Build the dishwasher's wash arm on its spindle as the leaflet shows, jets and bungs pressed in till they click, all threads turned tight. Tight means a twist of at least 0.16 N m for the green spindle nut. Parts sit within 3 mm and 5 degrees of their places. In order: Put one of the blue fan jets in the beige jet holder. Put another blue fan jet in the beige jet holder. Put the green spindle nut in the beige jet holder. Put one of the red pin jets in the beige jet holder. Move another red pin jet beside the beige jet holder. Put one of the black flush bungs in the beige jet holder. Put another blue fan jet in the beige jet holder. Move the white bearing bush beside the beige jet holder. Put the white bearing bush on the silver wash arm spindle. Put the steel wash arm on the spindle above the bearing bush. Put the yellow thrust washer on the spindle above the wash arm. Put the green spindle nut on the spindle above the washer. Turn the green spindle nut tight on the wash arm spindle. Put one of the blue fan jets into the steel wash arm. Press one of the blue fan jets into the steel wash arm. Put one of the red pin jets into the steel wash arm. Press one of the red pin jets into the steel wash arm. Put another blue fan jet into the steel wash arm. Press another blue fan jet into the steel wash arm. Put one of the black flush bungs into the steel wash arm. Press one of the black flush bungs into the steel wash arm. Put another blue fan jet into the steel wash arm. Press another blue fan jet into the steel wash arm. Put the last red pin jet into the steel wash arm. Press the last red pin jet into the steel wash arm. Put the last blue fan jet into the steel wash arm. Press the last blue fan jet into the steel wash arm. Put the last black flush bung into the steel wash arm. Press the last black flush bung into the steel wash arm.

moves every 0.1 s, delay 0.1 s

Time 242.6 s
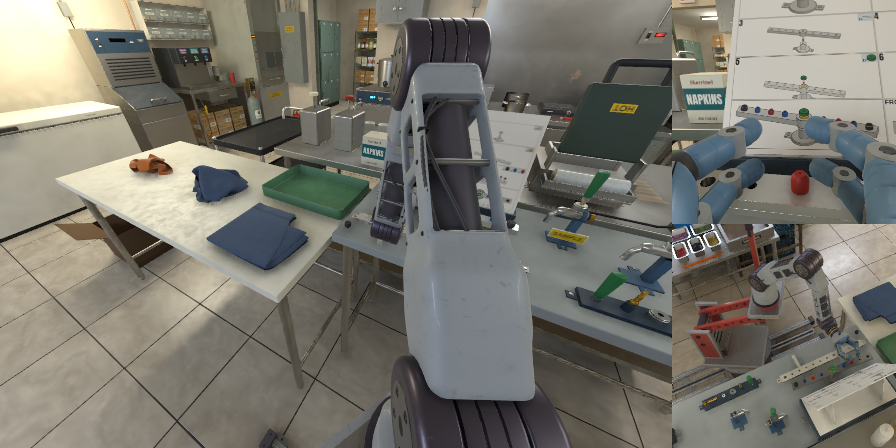C536 R563594437542500591591500458032t518476647i518524647m482528647r482475647e536505352 E469537

R499513501
R499511500
Rm500499500
Rm500498500
hold
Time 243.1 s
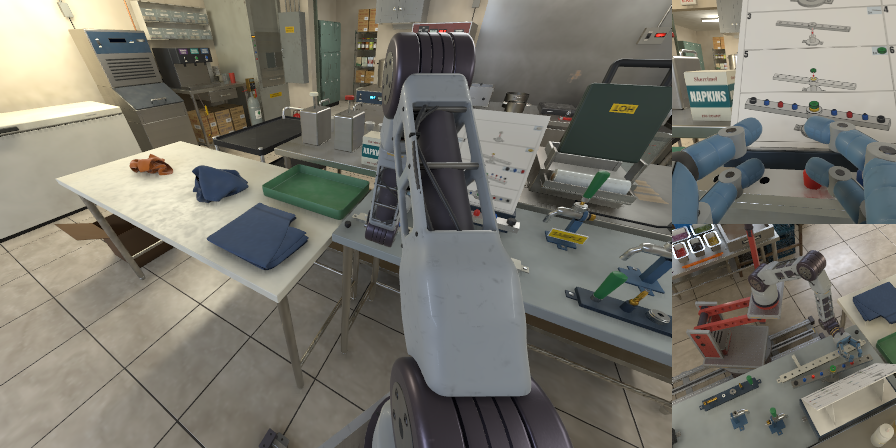C536 R562597437542499591591499458032t518476647i518524647m482525647r482475647e536507355 E469537

hold
Rm500497500
R500508500
hold
hold
R500508499m500496499
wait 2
R500496499499500501500t500502500i500498500m500496499r500502500
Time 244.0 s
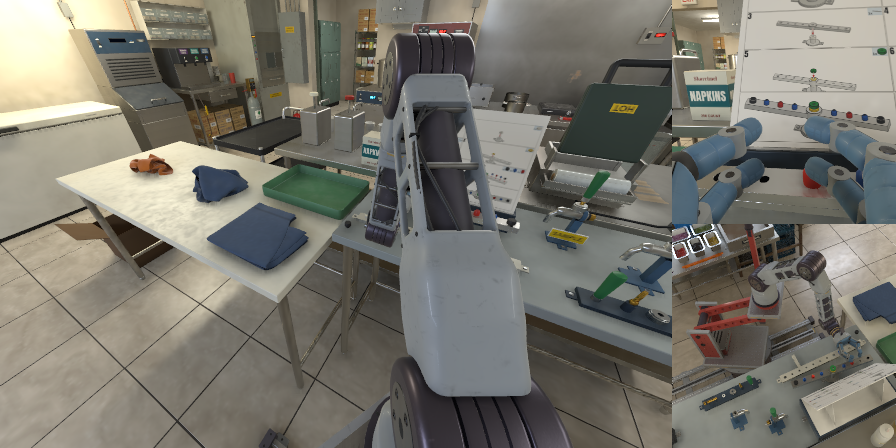C536 R562597437542498591591499458032t518476647i518524647m482525647r482475647e536507355 E469537

R499485498500501502500t500503499i500496499m500495499r500504499
R499482495505504510500t500506498i500491497m500491497r500509497
R499488493508507519500t500510497i500486496m500487496r500514496
R500496491511510525500t500500501i500501501m500501501r500499501
R500499489513512529500m500505502
